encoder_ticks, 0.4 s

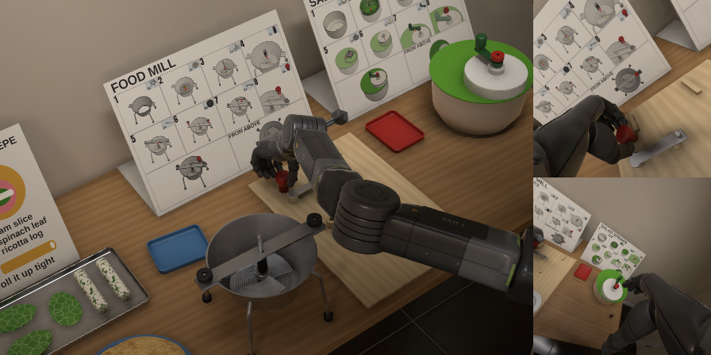R joints 137 13 -69 82 -91 112 -112, 436 -10 442, 0 0 -100, 100 0 0, 96, tips 15 -12 123, 21 106 124, 4 106 125, -13 107 122, -28 104 102. L joints 112 49 -121 63 89 -43 31, 677 433 50, 0 0 -100, -98 -19 0, 29, tips 15 -21 125, 21 -65 125, 4 -64 126, -12 -66 121, -27 -68 110. Torso joints 196. Base. Camera -566 945 1350, 67 -26 -70, -41 -91 -6
3609,2201,1263,2979,1009,3317,778,96,15,-12,123,21,106,124,4,106,125,-13,107,122,-28,104,102,3323,2604,673,2770,3057,1563,2402,29,15,-21,125,21,-65,125,4,-64,126,-12,-66,121,-27,-68,110,196,0,0,2048

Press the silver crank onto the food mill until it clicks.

3609,2201,1264,2979,1009,3317,778,96,15,-12,123,21,106,124,4,106,125,-13,107,122,-28,104,102,3338,2606,682,2771,3062,1542,2393,12,16,-34,122,21,-59,124,4,-63,125,-12,-60,121,-27,-62,110,196,0,0,2048
